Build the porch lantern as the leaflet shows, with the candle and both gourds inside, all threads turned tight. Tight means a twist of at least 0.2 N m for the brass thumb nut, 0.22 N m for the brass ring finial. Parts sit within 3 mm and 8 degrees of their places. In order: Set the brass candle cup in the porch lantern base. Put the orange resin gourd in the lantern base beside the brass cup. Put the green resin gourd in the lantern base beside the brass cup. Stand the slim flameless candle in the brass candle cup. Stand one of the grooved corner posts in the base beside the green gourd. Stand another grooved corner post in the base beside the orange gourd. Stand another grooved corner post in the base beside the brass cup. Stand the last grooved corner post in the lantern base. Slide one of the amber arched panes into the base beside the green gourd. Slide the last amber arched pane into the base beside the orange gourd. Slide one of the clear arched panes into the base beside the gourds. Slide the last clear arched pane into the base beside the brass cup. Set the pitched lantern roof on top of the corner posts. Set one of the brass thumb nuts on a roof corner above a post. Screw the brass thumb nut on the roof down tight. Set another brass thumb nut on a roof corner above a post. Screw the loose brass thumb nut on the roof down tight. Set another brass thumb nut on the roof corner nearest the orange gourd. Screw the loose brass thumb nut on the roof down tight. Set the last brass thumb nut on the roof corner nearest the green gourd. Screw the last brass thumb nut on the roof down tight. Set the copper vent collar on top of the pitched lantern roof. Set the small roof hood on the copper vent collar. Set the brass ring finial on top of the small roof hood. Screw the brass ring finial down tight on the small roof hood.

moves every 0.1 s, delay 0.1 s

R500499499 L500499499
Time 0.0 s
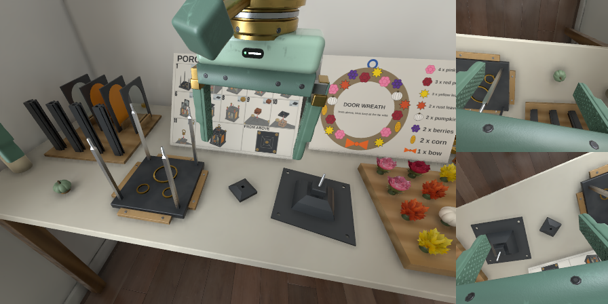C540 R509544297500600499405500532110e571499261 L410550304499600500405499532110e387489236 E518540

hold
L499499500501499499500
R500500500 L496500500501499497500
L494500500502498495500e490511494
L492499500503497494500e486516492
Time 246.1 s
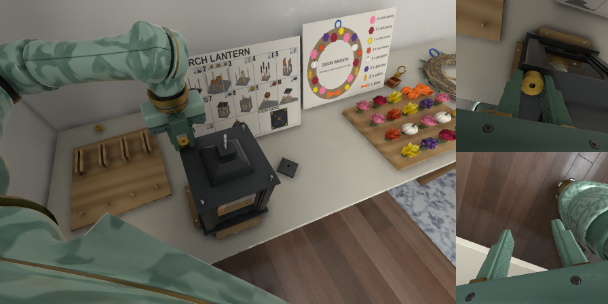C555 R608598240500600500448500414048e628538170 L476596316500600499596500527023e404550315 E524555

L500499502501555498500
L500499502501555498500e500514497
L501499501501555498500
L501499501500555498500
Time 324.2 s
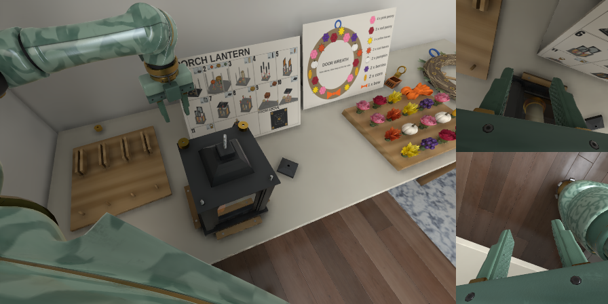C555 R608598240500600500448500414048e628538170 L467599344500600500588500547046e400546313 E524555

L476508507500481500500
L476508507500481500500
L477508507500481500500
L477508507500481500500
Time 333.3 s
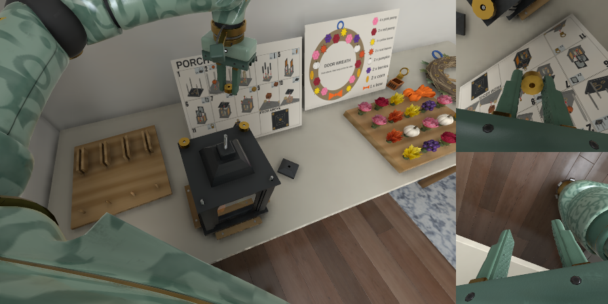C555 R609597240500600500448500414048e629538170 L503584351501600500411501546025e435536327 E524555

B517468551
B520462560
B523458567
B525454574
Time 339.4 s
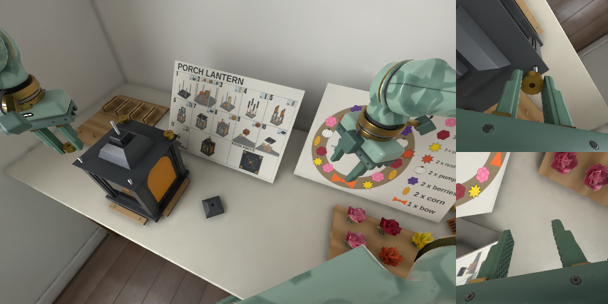C551 R569600309500600500523500403048e632539273 L413586316500600500405500470025e383538251 E480551

L496501501
L498500500500499501500
hold
hold
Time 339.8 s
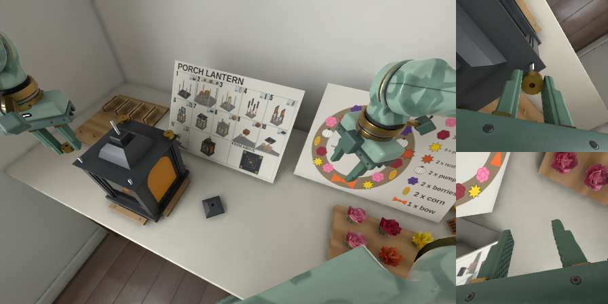C551 R569600309500600500523500403048e632539273 L412587317500600500405500469025e383538251 E480551

hold
L500501500
L501504500
L501506500
L500506500
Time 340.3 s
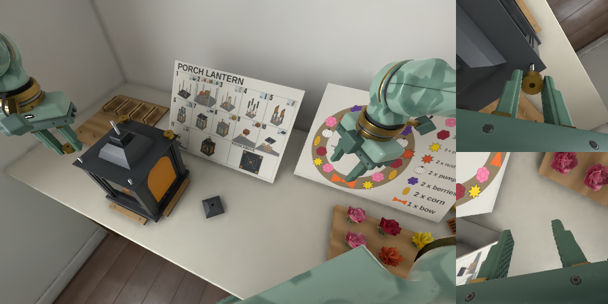C551 R569600309500600500523500403048e632539273 L412588317500600500405500469025e383539251 E480551

L500505499500500499500
L500505499
L500505499
L500505500
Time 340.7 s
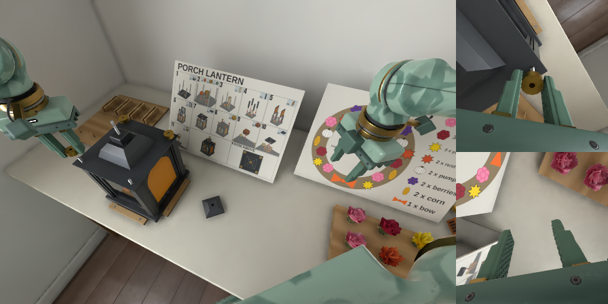C551 R569600309500600500523500403048e632539273 L412590317501600500405500469025e383540251 E480551

L500505500
L500506500
L501506500
L501505500
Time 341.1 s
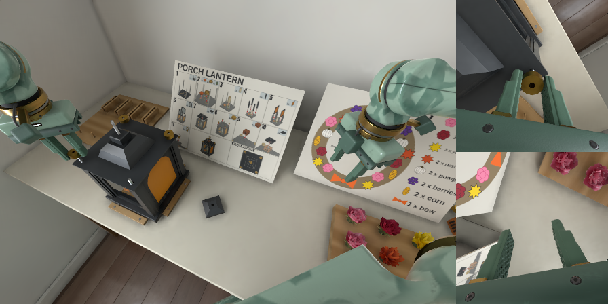C551 R569600309500600500523500403048e632539273 L412593317501600500405500469025e383542251 E480551

L500505499
L500506499
L500506500
L500504500
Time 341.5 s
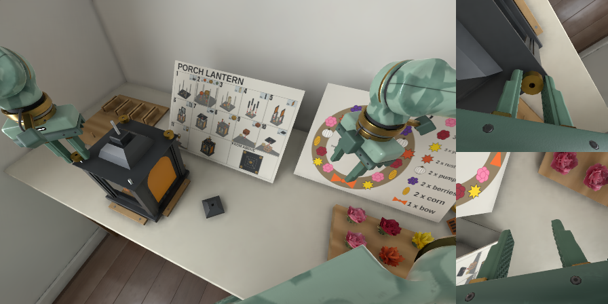C551 R569600309500600500523500403048e632539273 L412596317500600500405500469025e383543251 E480551

hold
hold
hold
L500500500501514500500
L500500500501529500500
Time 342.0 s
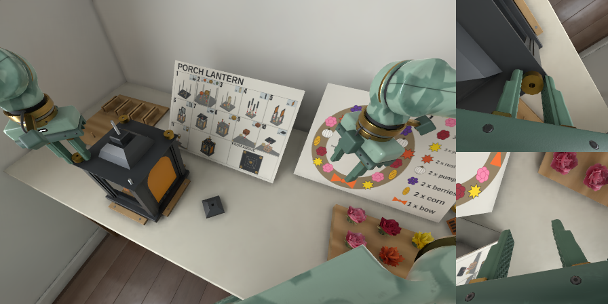C551 R569600309500600500523500403048e632539273 L412596317500600500405500469025e383544251 E480551

L501500500501542500500
L501500500501550500500
L501501500501553499500
L501501500500553499500
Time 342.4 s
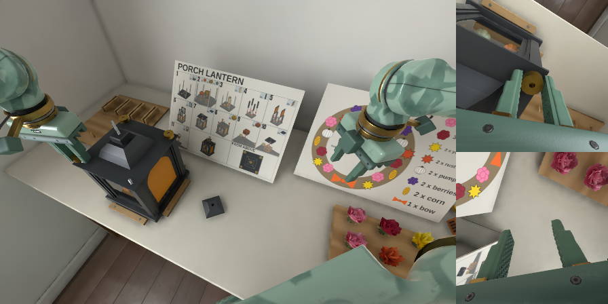C551 R569599309500600500523500403048e632539273 L412596317500600500403500524025e384547251 E480551

L501501500500554500500
L501501500501554499500e504516501
L501501500501554499500
L501501500501553499500
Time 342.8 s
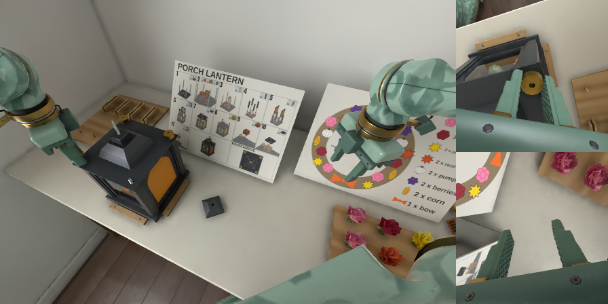C551 R569600309500600500523500403048e632539273 L412597317500600500448500585025e385552251 E480551

L501501500501554500500
L501501500501554500500
L501501500501554499500e505516501
L501501500501554499500
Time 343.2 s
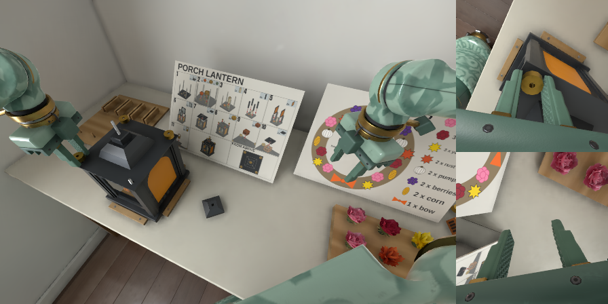C551 R569600309500600500523500403048e632540273 L412597317499600499522501598025e386557252 E480551

L502501500501554499500
L502501500501554499500
L502501500501553499500
L502501500501554499500e503509499
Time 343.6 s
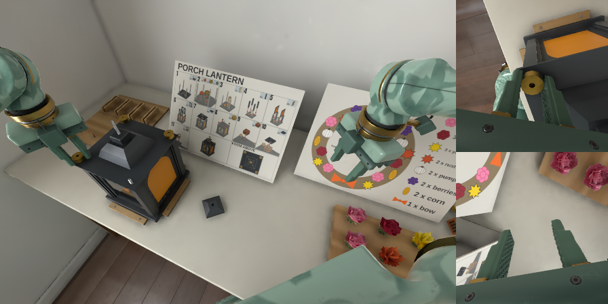C551 R569599309500600500523500403048e632539273 L412596317499600499584501554025e389562252 E480551

L502501499501554499500e501505499
L501501499501554499500e500503498
L501501499501554498500e500503499
L502501499501554499500e500502499
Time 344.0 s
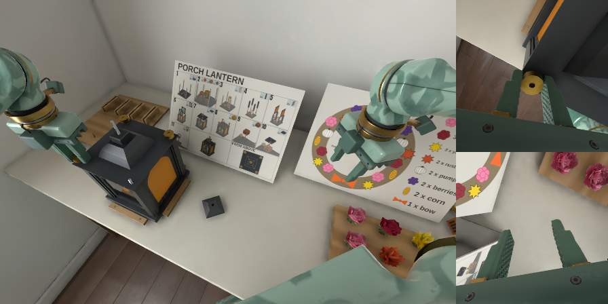C551 R569599309500600500523500403048e632539273 L412597317499600500598501479025e389564252 E480551

L502501499500555499500
L502501499500552499500
L502501499500542499500
L501501499500529499511
